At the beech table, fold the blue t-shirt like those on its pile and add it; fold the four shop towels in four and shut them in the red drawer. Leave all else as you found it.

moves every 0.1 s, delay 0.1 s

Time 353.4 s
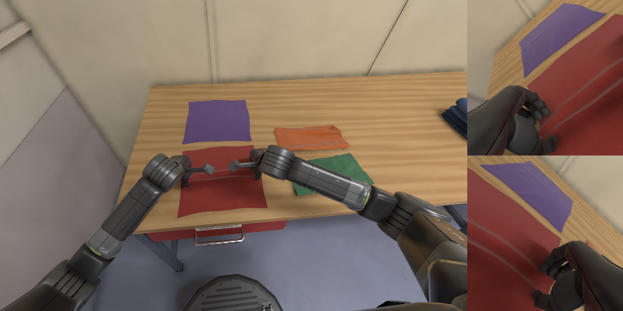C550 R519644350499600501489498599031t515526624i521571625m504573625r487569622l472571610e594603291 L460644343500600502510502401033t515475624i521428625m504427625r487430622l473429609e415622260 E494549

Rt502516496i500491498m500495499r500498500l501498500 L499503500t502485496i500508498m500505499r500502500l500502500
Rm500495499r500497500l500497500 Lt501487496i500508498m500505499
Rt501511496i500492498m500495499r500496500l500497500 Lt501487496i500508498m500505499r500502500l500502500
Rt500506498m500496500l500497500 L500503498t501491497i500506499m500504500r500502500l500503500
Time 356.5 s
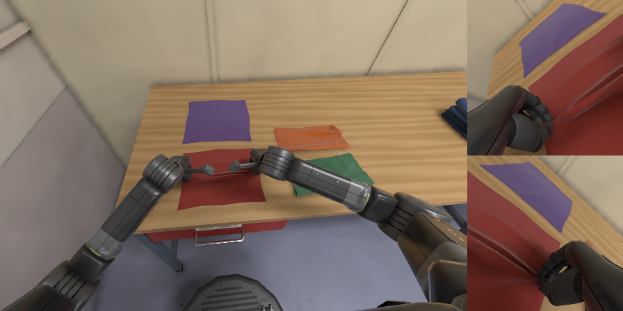C550 R519644350499600502489498599000t516546622i521558625m504558624r487555622l472558609e594603291 L460644343500600502511502401000t516456621i521441624m504441623r487443622l472441609e415622260 E494549

Ri500489496l500499500 Lt501487495l500501500
Rt502514494i500489496m500496499r500499500l500499500 Lr500501500
hold
Lt501487494
R501501499i499489496m500496498r500499500l500499500 L500501500i499511497m501503499
R501497499 L500497500
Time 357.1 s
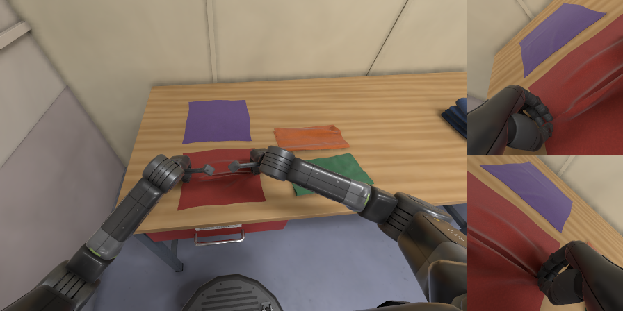C550 R519644350499600502489498599000t516547622i521557625m504557624r487554622l473556609e594603291 L460644343500600502511502401000t517455622i521440625m504441624r487444622l472441609e415622260 E494549

R501492500t502513494 L500492500
R500486500 L499487501t501486494m500503499r500501500l501501500
R500481500 L499482501i499511496
R500477500500501499500 L500478502m500504499
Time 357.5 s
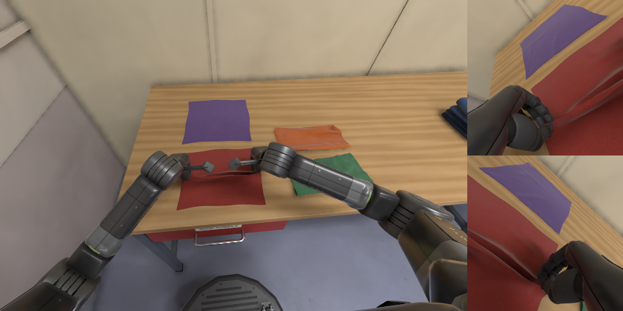C550 R519640349500600501489499599000t514551620i521556625m504555623r487553622l472555609e594602291 L460641342500600501511501401000t516456622i521441625m504441624r487444622l472442609e415621261 E494549

R500475501501501499500i500489496 L500475503i499512496l500501500
R499474503502500500500 L500474504501500500500
R499475504r500499500l500499500 L499474505502500500500t501485494r500501500
R499474506502500500500m500497500 L499475506503500500500
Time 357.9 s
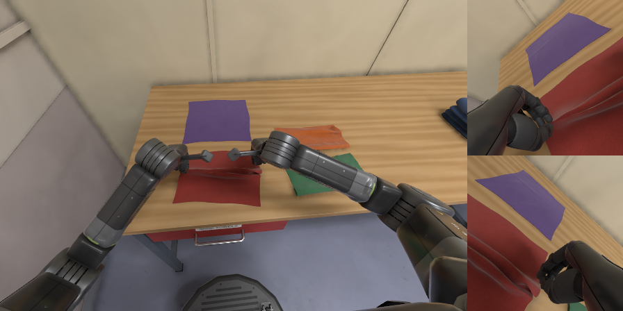C550 R519631350500600503490497599000t515551620i522556625m504555623r487553622l472555609e593600294 L460631344500600502511502401000t516456622i520441625m504442624r487445622l473443609e415619265 E494549

R499475506503500500500t500489504i499501500m500503502 L499475507503500500500t501485493
R499481505t500493505i499496501m500498502r500495500l500495500 L499482505t501485493i500513495m500504499l500501500
Rt500494504i499496500m500497501r500498500l500498500 L500490502
Ri500494499m500495500r500499500
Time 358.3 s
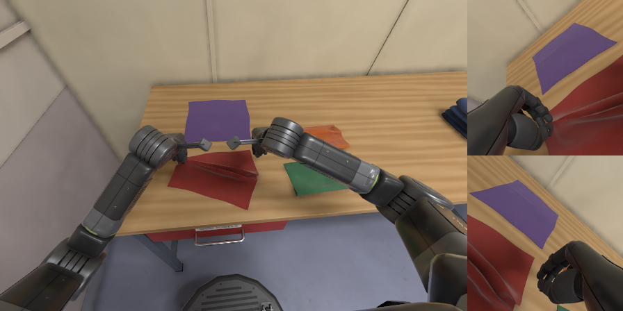C550 R519623353500600506490494599000t514545623i521557626m504556625r487552622l472554609e593597297 L460623347500600505510505401000t516455622i521440626m504442624r487446622l473443609e416617270 E494549

Rt501504498i500495498m500499499 L500499499r500501500
R500499499t501506498i500495499m500500499l500501500 L500499499t501484493
Rt501505498i499496499
hold
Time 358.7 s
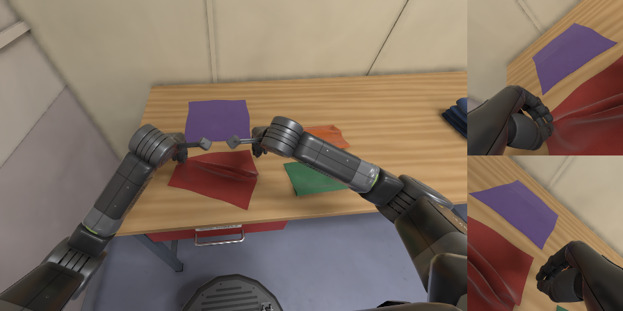C550 R519622353500600506490494599000t514544624i522553626m504553625r487551622l472553609e592597297 L460623347500600505511505401000t517455622i522441625m504442624r487446622l472444609e416616271 E494549

hold
Lm500504498
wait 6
Rt501504499i500497499
hold
hold
hold
hold
Rt501503499
R499499498500501500500t501500499i500499499m500501500r500502500l500502500
R498501498499501500500t501497500i500501500r500503500l500503500
R498503497499502500500t501490500i500510501m500507501r500508499l500508500
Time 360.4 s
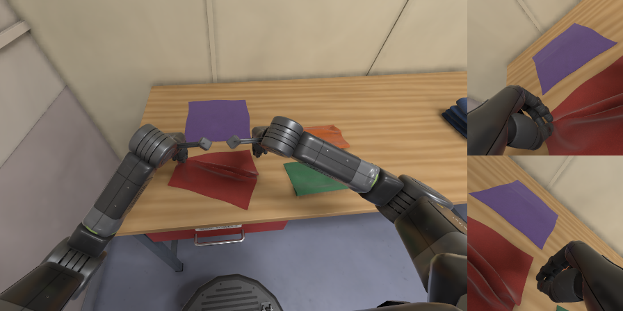C550 R519622353500600506490494599000t514543624i521553626m504554625r487551622l472553609e592597297 L460623347500600505511505401000t517455622i522441626m504442624r487446622l472444609e416616271 E494549

R498505496499502500500t501495500i500503500m500502501r500504500l500504500
R497506495499502500500t500492500i500507499m500506500r500508500l500507500
R496508495498502500500t500498500i500500499m500501500r500503500l500503500
R497510495498502500500t500493501i500507500m500507500r500508500l500508500
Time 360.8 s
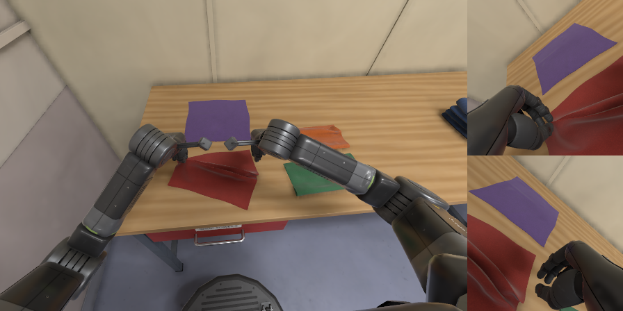C550 R518625352500600504493496600007t515536624i521558626m504558625r487558622l472560609e591598297 L460623347500600505511505401000t517455622i522441626m504442624r487446622l472444609e416616271 E494549

R497511494499502500500t500497500i500502500m500503500r500503500l500503500
R497512494499502500500t500492500i500507500m500507500r500507500l500507500
R497514493t500499500i500501500m500501500r500501500l500501500
R496518492t500494500i500506500m500506500r500506500l500506500
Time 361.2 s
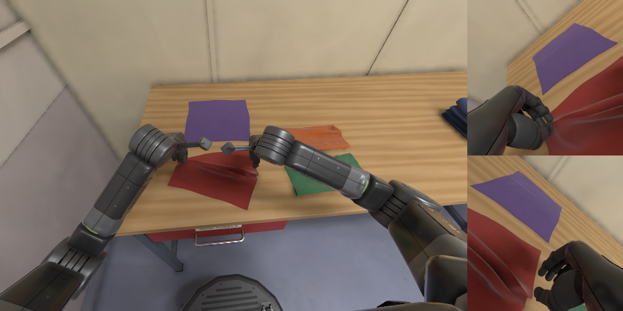C550 R517629350500600502496498600018t515530624i521563625m504564625r487564621l472566609e589600296 L460623347500600505511505401000t517455622i522441626m504442624r487446622l472444609e416616271 E494549

R496521492t500498500i500502500m500502500r500502500l500502500
R496521492t500492500i500508500m500508500r500507500l501507500
R497519493t500498500i500502500m500501500r500501500l500501500
R497514495t501494500i500506500m500506500r500506500l500506500
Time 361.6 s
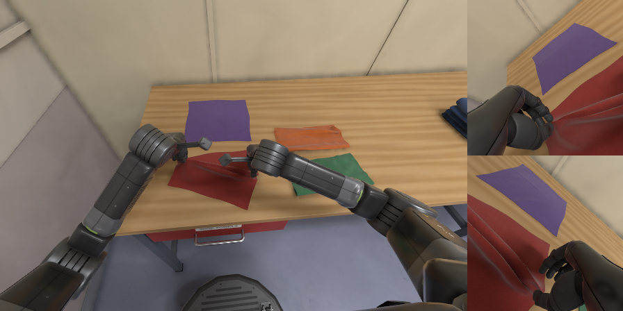C550 R515638347500600501496499600028t514525624i521569625m504569625r487569621l472571609e589604293 L460623347500600505511505401000t517455622i522441626m504442624r487446622l472444609e416616271 E494549

R498509496t501495500i500504500m500504500r500505500l500505500
Rm500505500
Rm500502500
Rt500499500
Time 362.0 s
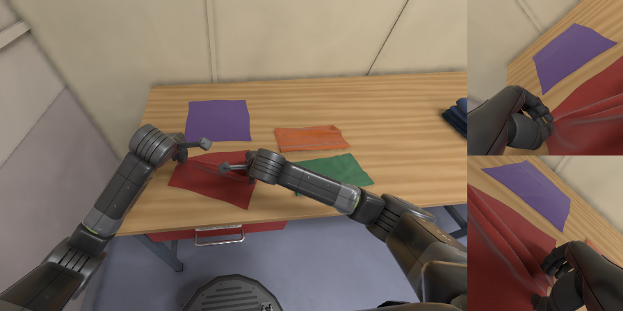C550 R514642346500600501496499600041t515519624i521575625m504575625r487575622l472577609e588606291 L460623347500600505511505401000t517455622i522441626m504442624r487446622l472444609e416616271 E494549

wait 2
R500500500
R500502500
R500503499
R500503499
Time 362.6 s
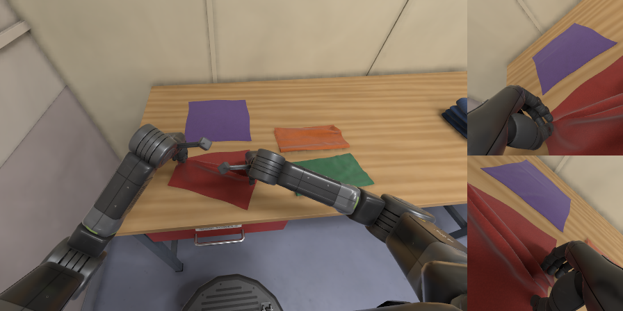C550 R515643346500600501496499600042t515518624i521575625m504575625r487576622l472578609e588606291 L460623347500600505511505401000t517455622i522441626m504442624r487446622l472444609e416616271 E494549

R500503499
R500503499
R500504499
R500504499500501500500
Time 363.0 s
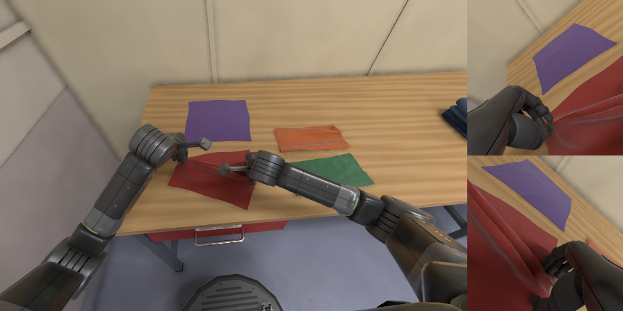C550 R514644346500600502496498600042t515518624i521575625m504575625r487576622l472578609e588607291 L460623347500600505511505401000t517455622i522441626m504442624r487446622l472444609e416616271 E494549

hold
R501503499
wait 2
Rt501503500i500498500m500499500r500496500l500496500
Rt501510499i500494499m500497499r500494500l500494500
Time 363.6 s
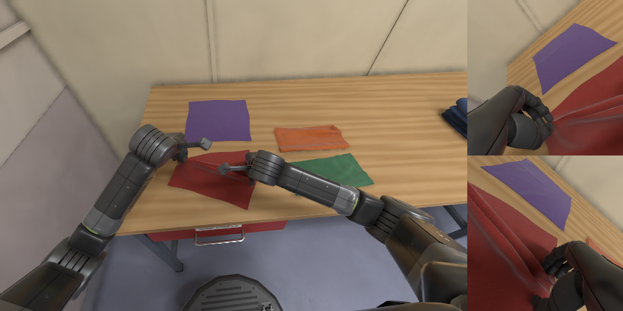C550 R514644346500600501497499600042t515518624i521575625m504575625r487576622l472578609e588607291 L460623347500600505511505401000t517455622i522441626m504442624r487446622l472444609e416616271 E494549

Rt502518497i499491499m500495499r500494500l500494500
Rt502519496i499491498m500495499r500496500l500496500
Rt502518495i500491498m500494499r500496500l500496500
Rt500507498r500495500l500496500
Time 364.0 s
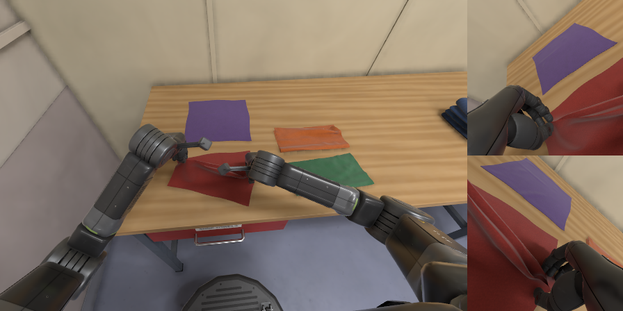C550 R514644346500600501497499600021t516533622i521567624m504571624r487570621l472571609e588607291 L460623347500600505511505401000t517455622i522441626m504442624r487446622l472444609e416616271 E494549

R500502499t498485504i501507502m500502502r500503500l500503500
R500503499t498482505i500511503m500505502
R500499499i500513503
Rt500489502i500509501m500505501
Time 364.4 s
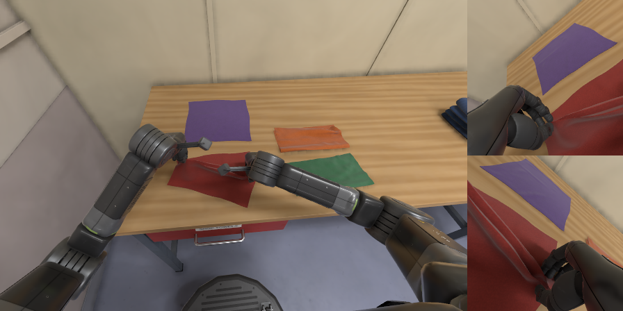C550 R514644346500600502497498600022t515531623i521567625m504569625r487570622l472572609e588607291 L460622347500600505511505401000t517455622i522441626m504442624r487446622l472444609e416616271 E494549

Rt500491502m500502501
Rt500492501m500499500
Ri500498500
Ri500496500
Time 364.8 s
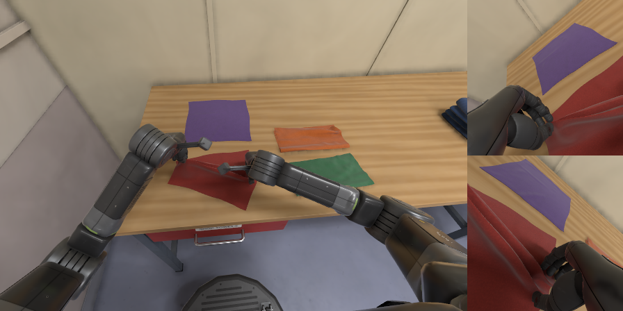C550 R514644346500600502497498600036t515523625i521576626m504573626r487571622l472573609e588607291 L460623347500600505511505401000t517455622i522441626m504442624r487446622l472444609e416616271 E494549

Ri500495500
hold
hold
Ri500498500m500499500
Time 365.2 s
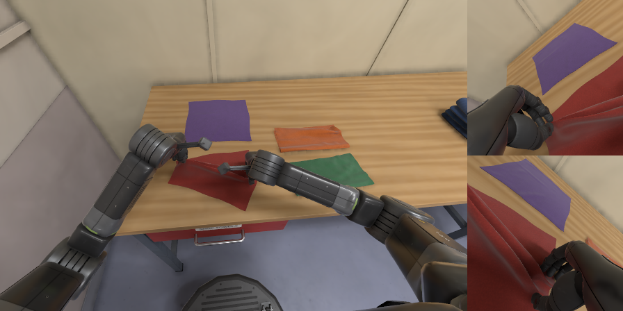C550 R514644346500600502497498600035t515521624i521571626m504571625r487571622l472573609e588607291 L460623347500600505511505401000t517455622i522441626m504442624r487446622l472444609e416616271 E494549

R500503498t500501500i500498500r500496500l500496500
Rt501509498i500494498m500497499r500493500l500493500
Rt501516497i500491498m500495499
R501503499t502517496i500491498
Rt502519495i499490498m500494499r500498500l500498500
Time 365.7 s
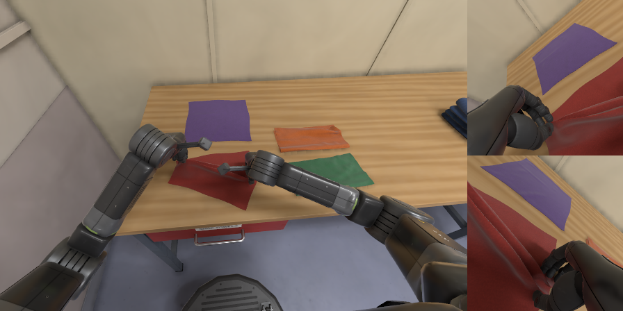C550 R514644346500600501497499600028t515525624i521567625m504569625r487567622l472568609e588607291 L460623347500600505511505401000t517455622i522441626m504442624r487446622l472444609e416616271 E494549

R500502499m500495499r500497500l500497500
R500503499t500504500i500497500r500496500l500496500
Rt499497502m500499501r500495500l500496500
Rt499495502i500500501l500496500
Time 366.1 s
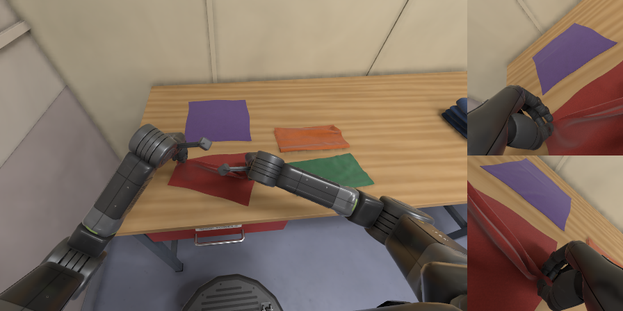C550 R514644346500600502497498600003t517542620i520558623m504562623r487562622l472564609e588607290 L460623347500600505511505401000t517455622i522441626m504442624r487446622l472444609e416616271 E494549

Rt499495502i500501501r500497500
R500504498t499495502i500502501r500499500
Rt499495502i500504501m500501501r500502500l500502500
Rt499493502i501505501r500504500l501505500
Rm500502501r500503500l501503500
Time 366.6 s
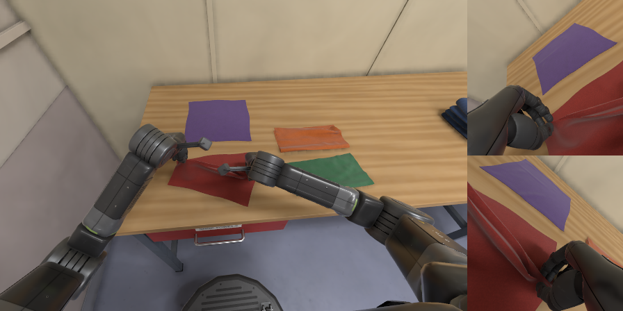C550 R514644346500600502497498600006t516538622i520557624m504562624r487559622l472560609e588607291 L460623347500600505511505401000t517455622i522441626m504442624r487446622l472444609e416616271 E494549

R501503499t500495502r500499500l500499500
Rt500503499i500498500m500500501r500496500l500496500
Rt501511497i499494499m500497500
Rt502516494i499491498m500496499
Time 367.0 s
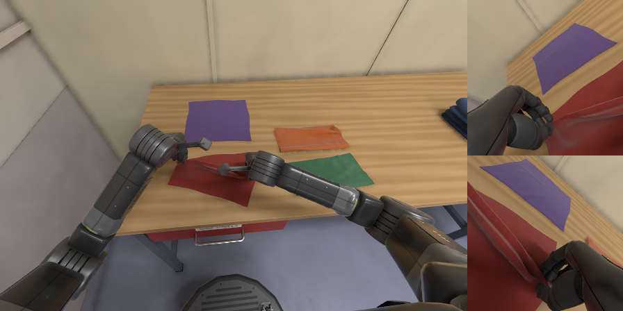C550 R514644346500600502497498600009t516537623i521560624m504562624r487560622l472562609e588607291 L460623347500600505511505401000t517455622i522441626m504442624r487446622l472444609e416616271 E494549

Rt502516493i499491497m500496498l500499500
Rt502516494i500491497m500495499r500499500l500498500
R501504498t502515494m500496499
Ri500490497r500499500
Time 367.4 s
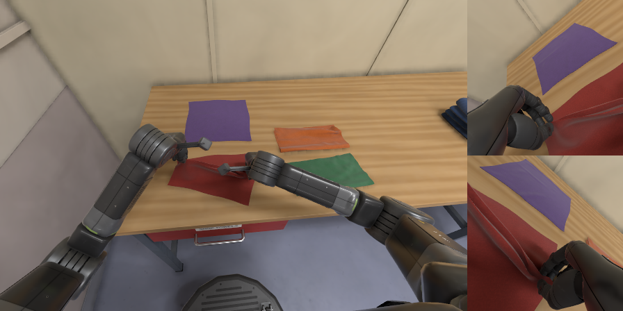C550 R514644346500600502497498600001t516543621i520557624m504560624r487558622l472560609e588607291 L460623347500600505511505401000t517455622i522441626m504442624r487446622l472444609e416616271 E494549

Rt502516493i499489496m500495498r500498500l500498500
R500503499
hold
Rr500499500
R501504498
Rt502517493
Ri500488496
hold
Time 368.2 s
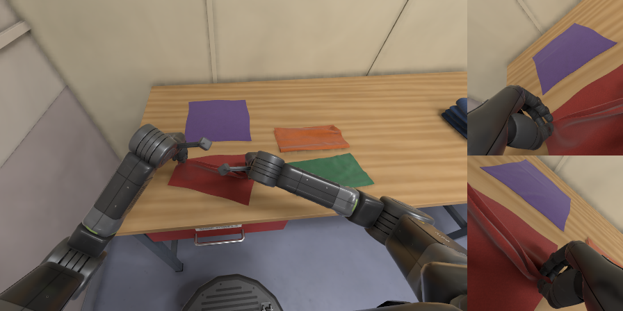C550 R514644346500600502497498600000t516544622i521558625m504559624r487555622l472557609e588607291 L460622347500600505511505401000t517455622i522441626m504442624r487446622l472444609e416616271 E494549

Rm501495499r500499500
R500504499t502517492l500499500
Ri499487495m501494498
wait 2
R500500499
R501496499
R502491500499499500500
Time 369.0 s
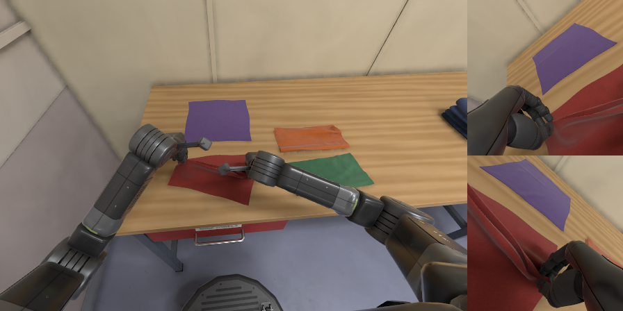C550 R514644346500600502497498600000t516544622i521557625m504558624r487554622l472556609e588607291 L460623347500600505511505401000t517455622i522441626m504442624r487446622l472444609e416616271 E494549

R502487502499498500500t502518492r500499500 L500498500501500500500
R502483503499498500500
R503480504499497500500 L500498500501500500500
R504478504l500499500 L500498500501500501500
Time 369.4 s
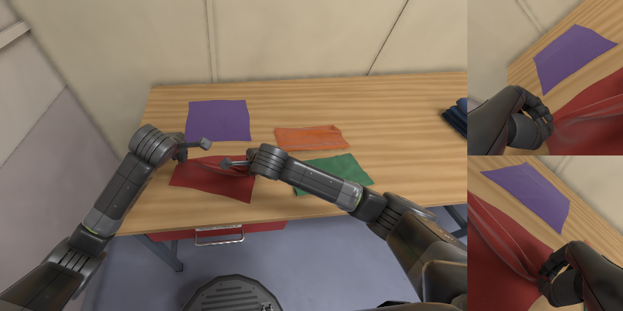C550 R515639347500600500494500600000t516544622i521558625m504558624r487553622l472556609e589605292 L460622347500600506511506401000t517455622i522441626m504442624r487446622l472444609e416616271 E494549

R504477506501498500500 L499497501502500501500
R503477507503498500500 L499496501
R502477508504498500500 L499495501501500500500
R502477508503499500500 L500493502501500500500
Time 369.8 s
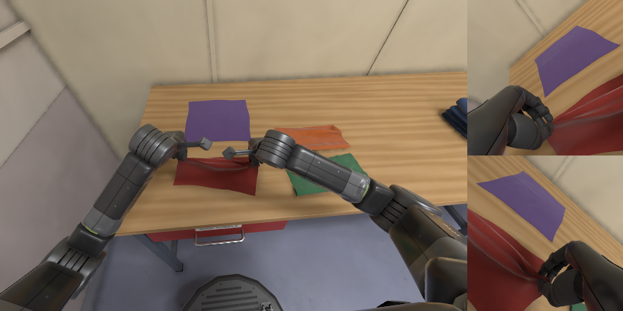C550 R517630350500600503491497600000t516544622i521558625m504558624r487553622l472555609e590602294 L459621348499600508510508401000t517455622i522440626m504442624r487446622l472444609e416616271 E494549

R502478509503499500500 L500493502502500500500
R502478509504499500500e503489508 L500492502
R502478509504499500500 L499491503502500500500
R501477508504499501500 L499488504503500500500
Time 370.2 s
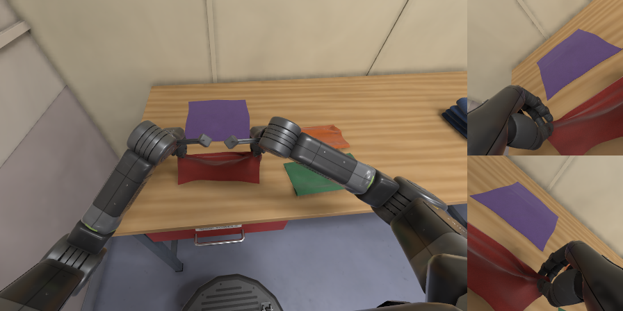C550 R518621354500600508490492599000t516544622i521558625m504558624r487553622l472555609e591598297 L459618349499600510510510401000t517455622i522440626m504442624r487446622l472444609e416615272 E494549

R500477507504500501500 L499485504503500500500
R500478507504500500500 L499483505503500500500
R499479506504500500500 L499482505503500500500
R499482505504500500500 L499483505503500500500
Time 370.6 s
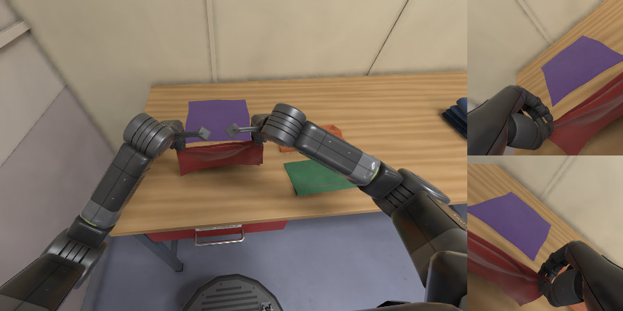C550 R518612358499599513490487599000t516544622i521558625m504558624r487553622l472555609e591595300 L459613351499599514510514402000t517455622i522440626m504442624r487446622l472444609e416614274 E494549

R500486504503500500500i499486495 L500485504503500501500
R500490503502500500500 L500489502
R500493501 L500492501
hold
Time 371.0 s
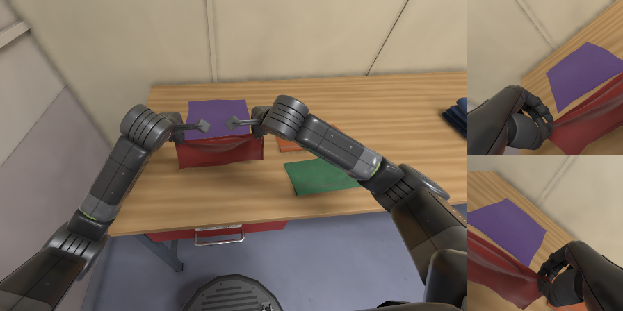C550 R518608359499599516489484598000t516544622i521558625m504557624r487553622l472555609e590593301 L459608353498599517510517402000t517455622i522440626m504442624r487446622l472444609e417612277 E494549

hold
hold
hold
hold
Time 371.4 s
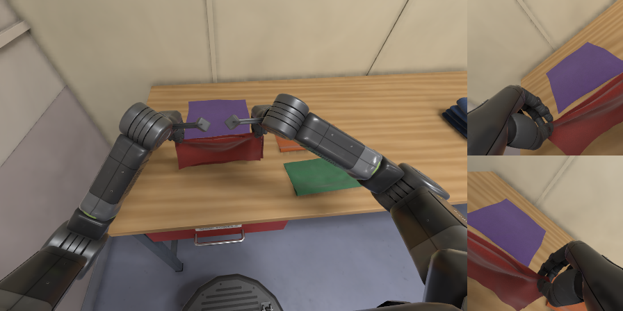C550 R518607359499599516490484598000t516544622i521558625m504557624r487553622l472555609e590592301 L459607353498599517510517402000t517455622i522440626m504442624r487446622l472444609e417611278 E494549

hold
hold
hold
hold
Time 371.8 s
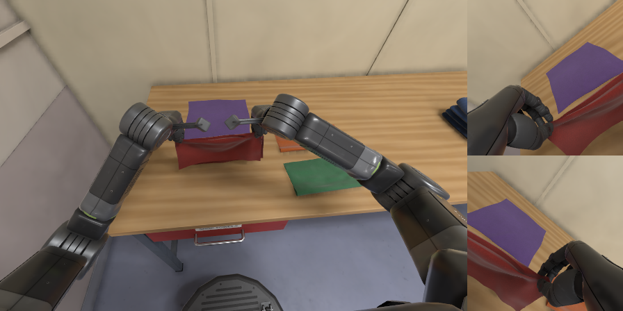C550 R518607359499599516490484598000t516544622i521558625m504557624r487553622l472555609e590592301 L459607353498599517510517402000t517455622i522440626m504442624r487446622l472444609e417611278 E494549

hold
hold
hold
R500501501501500500500 L499501501
